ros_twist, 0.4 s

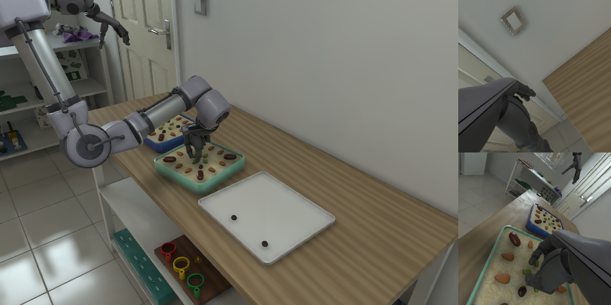R 405 -266 59, 1 0 -100, 12 99 0, 6, tips 15 32 124, 22 62 125, 5 43 73, -11 40 65, -27 38 58. L 454 443 251, 0 0 -100, -100 0 0, 96, tips 15 12 123, 26 -105 124, 5 -106 125, -16 -106 122, -40 -102 103. Base. Camera -62 -1054 613, 52 69 -51, 80 -60 1

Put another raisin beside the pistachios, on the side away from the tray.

right_twist: {linear: {x: -0.012, y: -0.077, z: 0.041}, angular: {x: 0.00, y: 0.01, z: -0.64}}
right_gripper: {position: 0.010}
right_thumb: {thumb_x: 0.000, thumb_y: -0.004, thumb_z: 0.000}
right_index: {index_x: 0.000, index_y: 0.004, index_z: 0.002}
right_middle: {middle_x: 0.000, middle_y: 0.000, middle_z: 0.004}
right_ring: {ring_x: 0.000, ring_y: 0.000, ring_z: 0.002}
right_little: {little_x: 0.000, little_y: 0.000, little_z: 0.003}
left_twist: {linear: {x: 0.000, y: 0.000, z: 0.000}, angular: {x: 0.00, y: 0.00, z: 0.00}}
left_gripper: {position: 0.096}
left_thumb: {thumb_x: 0.000, thumb_y: 0.000, thumb_z: 0.000}
left_index: {index_x: 0.000, index_y: 0.000, index_z: 0.000}
left_middle: {middle_x: 0.000, middle_y: 0.000, middle_z: 0.000}
left_ring: {ring_x: 0.000, ring_y: 0.000, ring_z: 0.000}
left_little: {little_x: 0.000, little_y: 0.000, little_z: 0.000}
cmd_vel: {linear: {x: 0.000, y: 0.000}, angular: {z: 0.000}}
